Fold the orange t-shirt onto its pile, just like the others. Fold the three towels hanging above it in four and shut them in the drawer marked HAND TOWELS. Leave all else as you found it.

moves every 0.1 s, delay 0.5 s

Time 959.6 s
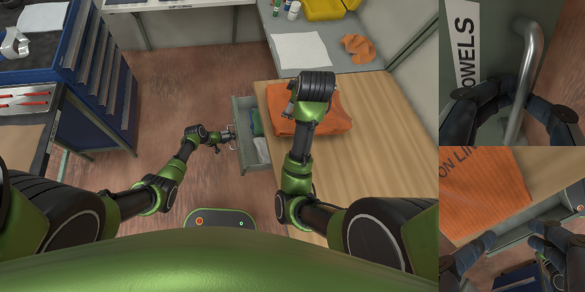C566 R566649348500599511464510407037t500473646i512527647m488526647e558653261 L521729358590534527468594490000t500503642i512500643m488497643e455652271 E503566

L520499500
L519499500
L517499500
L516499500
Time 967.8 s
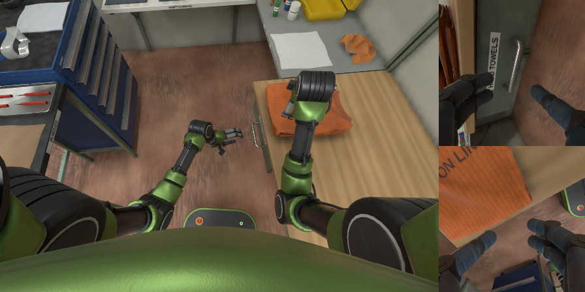C566 R566649348500599511464510407037t500473646i512527647m488526647e558653262 L521709347583550526452587486045t500532646i512469646m488469647e452655256 E503566

L479479488497500507500
L479479489497501508500t500504500i500496500m500496500
L479479489498501508500
L479479490498500508500t500504500i500496500m500496500
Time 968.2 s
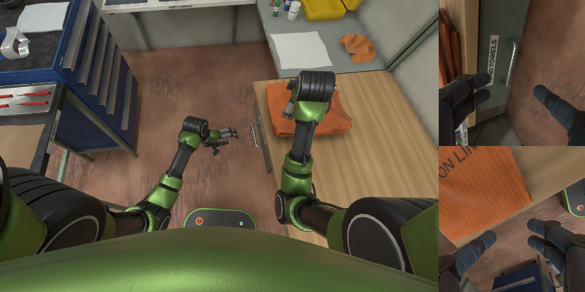C566 R566649348500599511464510407037t500473646i512527647m488526647e558653262 L513702343578558525445582483052t500535645i512466646m488466647e450656251 E503566

L480480491498500507500
L482482491498500507500t500504500i500496500m500496500
L484484492498500506500
L486486494498500505500t500504500i500496500m500496500
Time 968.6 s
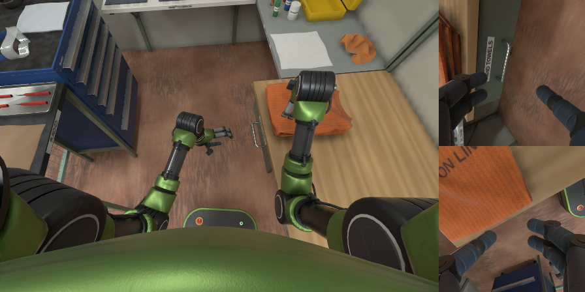C566 R566649348500599511464510407037t500473646i512527647m488526647e558653262 L506695339572566523437576481060t500539645i512462646m488462647e449656248 E503566

L489488495498500504500m500496500
L491491496499500503500t500504500i500496500m500496500
L494494497499500502500i500496500m500497500
L496496498i500497500
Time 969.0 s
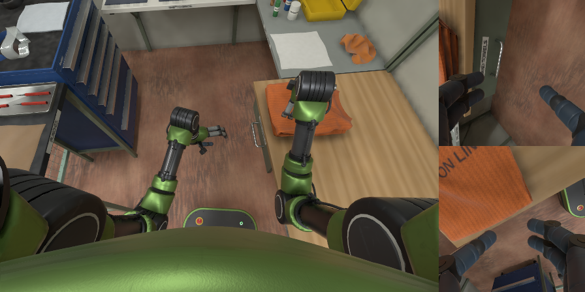C566 R566649348500599511464510407037t500473646i512527647m488526647e558653262 L499688335566572521431569479067t500543645i512458646m488458647e448656247 E503566

L498497499500501501500
Lm500499500
L500499499
hold
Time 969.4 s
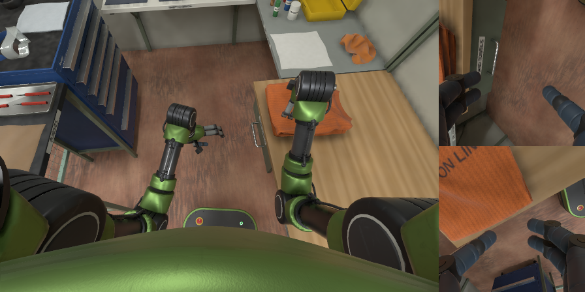C566 R566649348500599511464510407037t500473646i512527647m488526647e558653262 L495685334562576520428565478075t500547646i512455646m488454647e448656248 E503566

hold
R498499498
R496499497t500497500i500502500m500503500
R493498496
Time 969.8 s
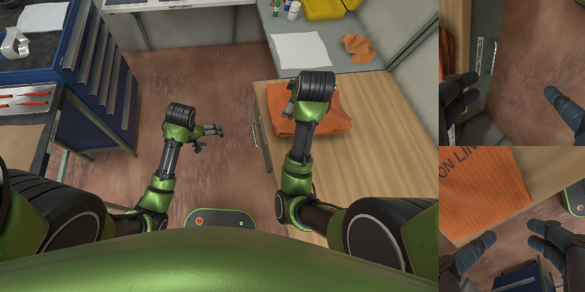C566 R566649348500599511464510407037t500473646i512527647m488526647e558653262 L494684334562576519427564478078t500548646i512453646m488453647e449656248 E503566

R490497495501499500500t500496500i500504500m500504500
R486496493t500497500i500504500m500503500
R482496491t500497500i500504500m500503500
R479496489500499499500t500496500i500504500m500504500
R477496489500498499500
R477495489501498499500t500495500i500505500m500505500
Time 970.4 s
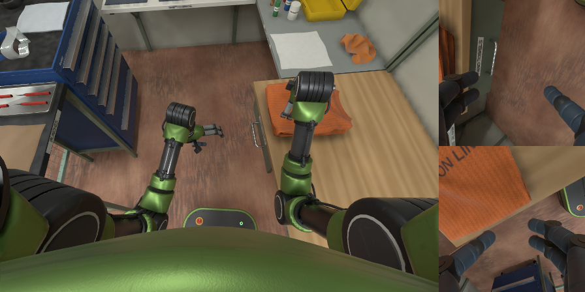C566 R564649347500599511464510407040t500471646i512528647m488528647e558653261 L494684334562576519427564478078t500548646i512453646m488453647e448656248 E503566

R477495489
R478495489501499500500t500494500i500506500m500506500
R478495489t500497500i500504500m500504500
R478495490501498500500t500495500i500506500m500506500
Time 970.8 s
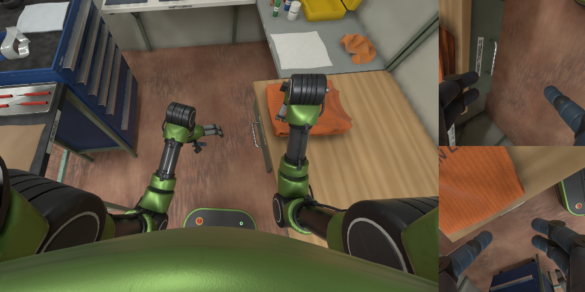C566 R559647345500599512465511407048t500467646i512532647m488532647e556654260 L494684334562576519427564478078t500548646i512453646m488453647e448656248 E503566

R479495490i500504500m500504500
R482496491t500494500i500505500m500506500
R485497492500499500500t500496500m500504500
R490498495t500494500i500506500m500505500
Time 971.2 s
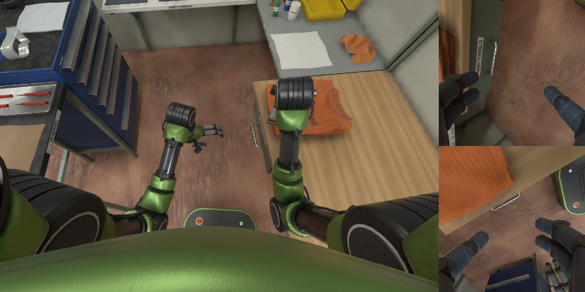C566 R551646341501599513467513406058t500462646i512537647m488537647e554654258 L494684334562576519427564478078t500548646i512453646m488453647e449656248 E503566

R493498496i500504500m500504500
hold
hold
hold
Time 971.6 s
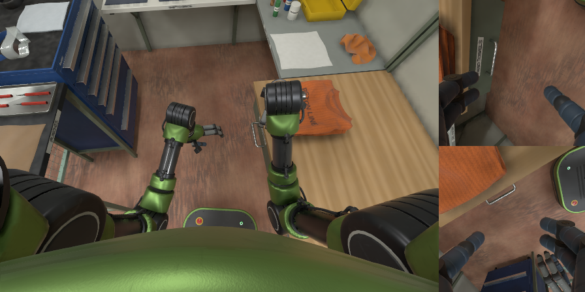C566 R543644338501599514469514406068t500457646i512542647m488542647e553654257 L494684334562576519427564478078t500548646i512453646m488453647e449656248 E503566

hold
hold
hold
hold
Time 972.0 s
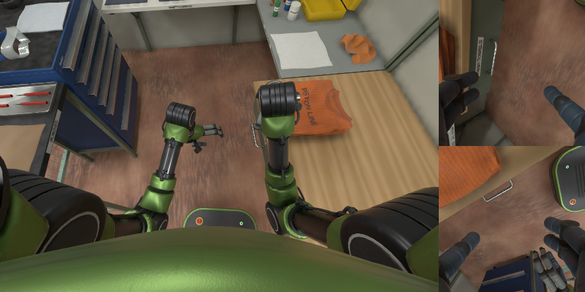C566 R540644337501599514469514406078t500452646i512547647m488547647e552654257 L494684334562576519427564478078t500548646i512453646m488453647e449656248 E503566

hold
hold
hold
hold
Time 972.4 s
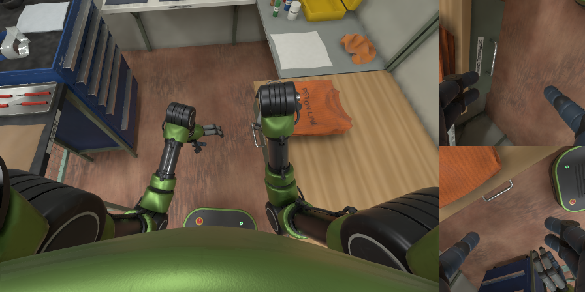C566 R540644337501599514469514406079t500451646i512547647m488547647e552654257 L494684334562576519427564478078t500548646i512453646m488453647e449656248 E503566

hold
hold
hold
hold
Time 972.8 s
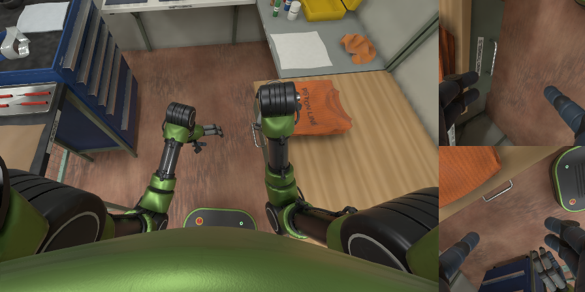C566 R540644337501599514469514406079t500451646i512547647m488547647e552654257 L494684334562576519427564478078t500548646i512453646m488453647e449656248 E503566

done
